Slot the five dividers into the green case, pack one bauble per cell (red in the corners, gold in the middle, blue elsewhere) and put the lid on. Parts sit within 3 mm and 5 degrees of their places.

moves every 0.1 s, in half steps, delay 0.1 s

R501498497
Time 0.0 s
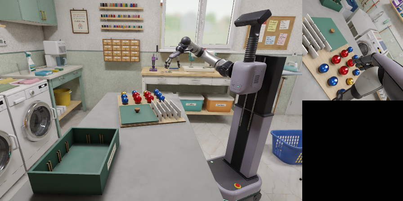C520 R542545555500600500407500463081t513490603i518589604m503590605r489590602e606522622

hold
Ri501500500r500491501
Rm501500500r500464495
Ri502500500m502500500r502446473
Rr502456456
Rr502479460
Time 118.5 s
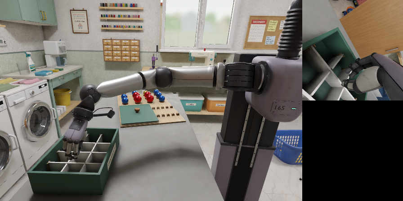C520 R442586361479598498495497400012t512527605i520552606m505551605r491534555e515536421

R502474499
hold
hold
hold
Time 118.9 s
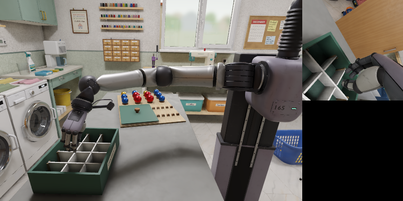C520 R442580361479598499494497400012t512527605i520552606m505551605r491534555e515535422

hold
Rt500499500i499502500m500500499
Rt500491501i499511502m499494495
Rt500478502i498524502m499485479
Rt500468499i495531499m500485467
Rt501471497i496526496m501491468
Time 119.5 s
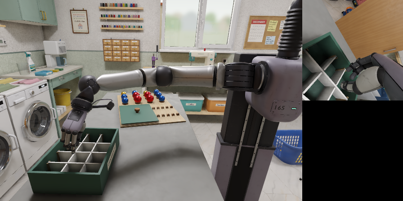C520 R442580361479598498494497400022t512519606i520563608m504544599r491534555e515535422

Ri495515496m501500478
Rm500501489
hold
Ri499502499m500500498
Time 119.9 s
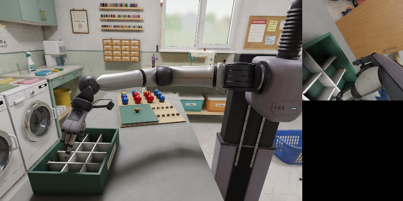C520 R442580361479598498494497400059t513491604i514587605m505537565r491534555e515535422

hold
R513498499500498500500t499512501i499492501
R533498498501494497500t499516501i499488501
R562500500500490496500i500488500
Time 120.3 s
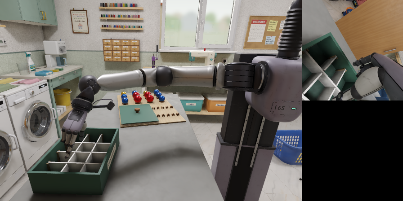C520 R443580361479598498495497400052t513496605i513583606m505537563r491534555e515535422

R594502501502486493500t500505500i500493499
R620502500503482490500i500502499
R635502500505478490500t500507500i500498500m500500499r500500499
R643502499505476490500t500503500i500497500m500500499r501500500
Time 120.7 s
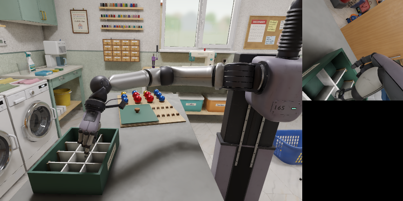C520 R458581361482598498503498400039t512504605i513575605m505537563r491534555e518536431

R645504499504476488500i500495500r500500499
R647504498504476488500i500498500m500500501r500500501
R647504498504478488500t500503500i500497500m500500499r499500500
R647502498504478488500t500499500i500501500m500500501r500500501e533508543
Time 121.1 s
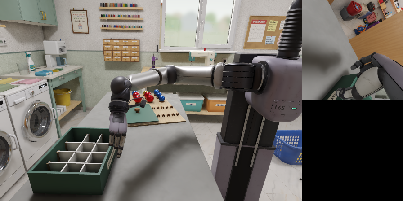C520 R481581361488599498516500401034t512508605i513571605m505537562r492534555e524537442

R647504498503476486500t500499500i500501500
R645504499503476486500i500501500m500500501
R640504498503478486500
R626504499502480489500
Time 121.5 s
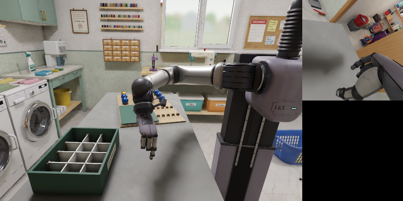C520 R504582361495600499528500404034t512508605i513571605m505537563r492534556e530538448

R602502498503484490500
R570502499502488493500
R540500498
hold
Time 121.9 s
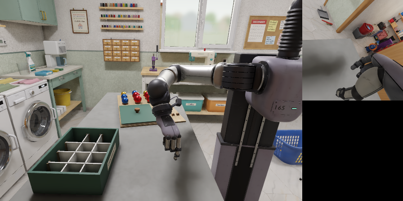C520 R519582361499600500536500407034t512507605i513571605m505537563r492534556e532537451

hold
R504500499
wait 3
R499500498
hold
hold
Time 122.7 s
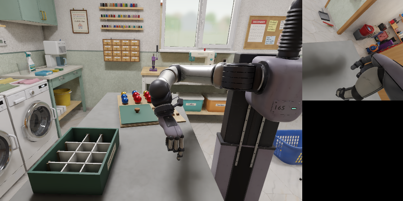C520 R521583361500600500537500407034t512507605i513571605m505537563r492534556e533537452

hold
hold
B497500500
B491499500
B485498500
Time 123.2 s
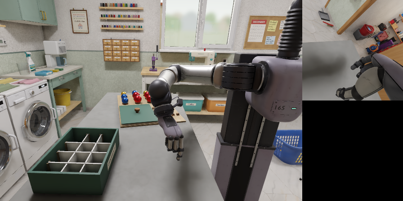C520 R521583361500600500537500407034t512507605i513571605m505537563r492534556e533537452

R501498504 B479497500
B473496500
B467495500
B462495500
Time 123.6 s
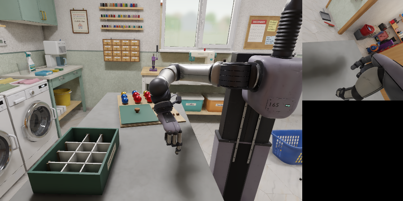C520 R521583370500600500537500407034t512507605i513571605m505537563r492534556e533537461

B457494499
B452493499
B447493500
B443493500
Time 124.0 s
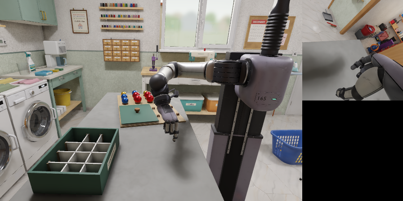C520 R521583389500600500537500407034t512507605i513571605m505537563r492534556e533537480

B440492499
B437491499
B434491500
B432490500
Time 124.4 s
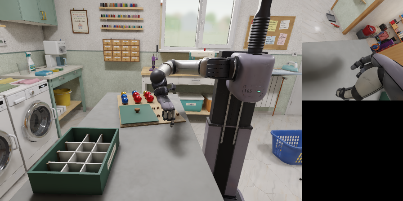C520 R521583416500600500537500407034t512507605i513571605m505537563r492534556e533537507

B430490499
B429490499
B429491500
B429491500
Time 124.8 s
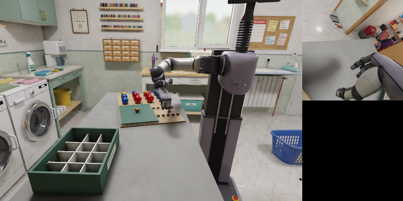C520 R521583447500600500536500407034t512507605i513571605m505537563r492534556e534537538

B429490499
B430490499
B432491500
B434491500
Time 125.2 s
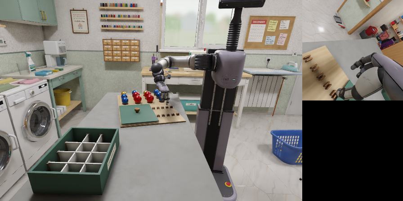C520 R522583479500600500536500407034t512507605i513571605m505537563r492534556e535537570

B437491500
B440492499
B443492499
B447492500
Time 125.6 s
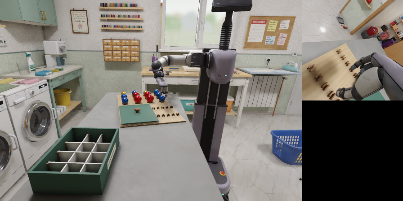C520 R523583508500600500536500407034t512507605i513571605m505537563r492534556e535537598

B452493500
B457494500
B462495500
B467496500
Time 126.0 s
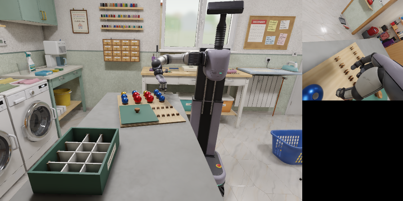C520 R523583530500600500536500407034t512507605i513571605m505537563r492534556e535537620

B472497499
B478497499
B485498500
B491499500
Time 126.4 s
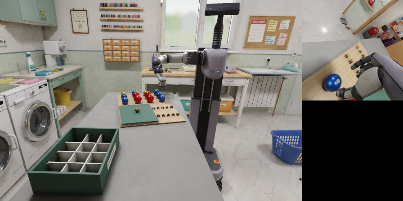C520 R523583543500600500536500407034t512507605i513571605m505537563r492534556e536537633

hold
hold
hold
hold
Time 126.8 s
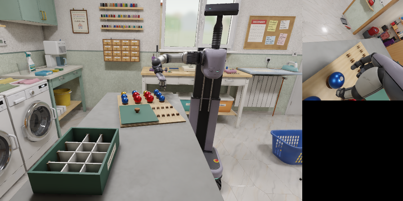C520 R523583545500600500536500407034t512507605i513571605m505537563r492534556e536537636

hold
R500518489
R499538479
R499560475
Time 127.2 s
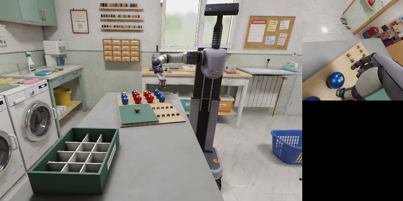C520 R523583545500600500536500407034t512507605i513571605m505537563r492534556e536537635

R500572477
R501570485
R501558491
R500538496
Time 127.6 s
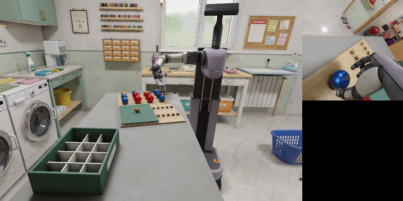C520 R523594541500600500536500407034t512507605i513571605m505537563r492534556e533537632

hold
hold
Rt500503500i500496500
Rt500504500i500495500
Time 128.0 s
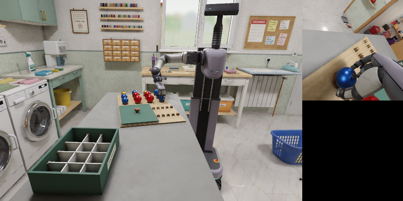C520 R523599541500600500536500407034t512507605i513571605m505537563r492534556e532538631

Ri500495500
Rt500504500i500495500
Rt500504500i500500499
Rt500501500i500498500
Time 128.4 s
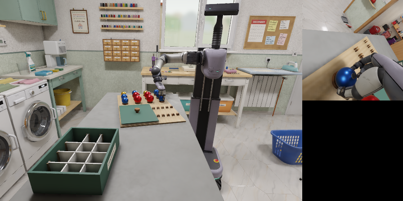C520 R523599541500600500536500407029t512510605i513567605m505537563r492534556e532538631

Rt500503500i500496500m500500498r500500498
Ri500494500m500500497
Rt500504500r500500497
Rm500500497
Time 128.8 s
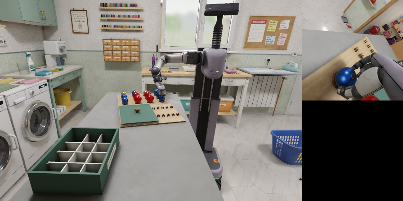C520 R523599541500600500536500407028t512511605i512566605m505537561r492534554e532538631

R502500499r500500498
Rt500504499m500500498r500501498
hold
R502490499
R502476499
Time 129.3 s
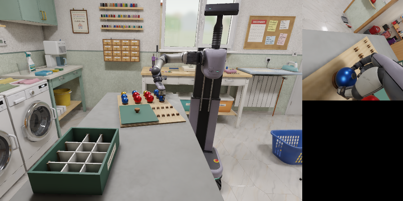C520 R523599541500600500536500407028t512511604i512566605m505537558r492535551e532538631

R502454499
R504430499
R494414496501502502500
R480406493501508502500
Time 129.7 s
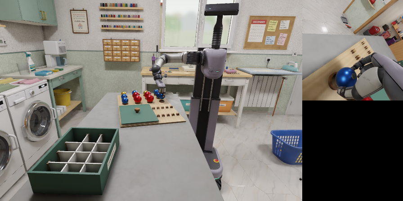C520 R523593541500600500536500407028t512511604i512566605m505537558r492535551e532537632

R456420485501518504500
R429446477502530506500
R412472471503538507500
R401490469501544508500
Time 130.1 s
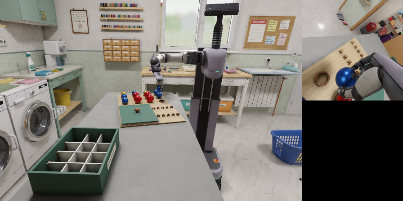C520 R517580539498600500528501404028t512511604i512566605m505537558r492535551e531535631

R396496467501546508500
R394498468502546510500
R393498466502546510500
R391498466502548510500
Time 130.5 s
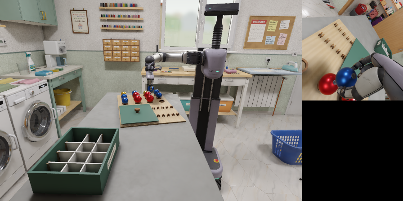C520 R500579534495600503504503400028t512511604i512566605m505537558r492535551e527533625

R391500466502548510500
R391500466502546512500
R393498466502546512500
R393498466502546512500
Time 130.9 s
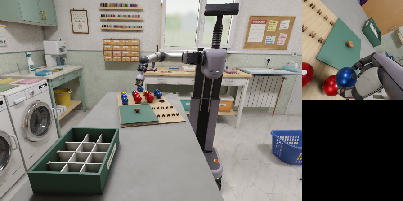C520 R482579529491599506477504403028t512511604i512566605m505537558r492535551e522532616

R391498466502548510500
R391500466502548510500
R394500468502546510500
R398500468502544512500
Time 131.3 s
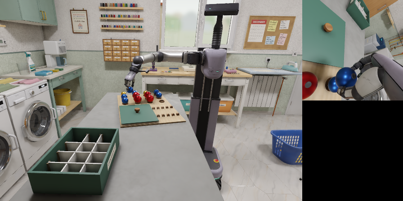C520 R464579524488599510453503412028t512511604i512566605m505537558r492535551e518531604

R410498472502540510500
R428498478502532510500
R452498486500522506500
R474498493
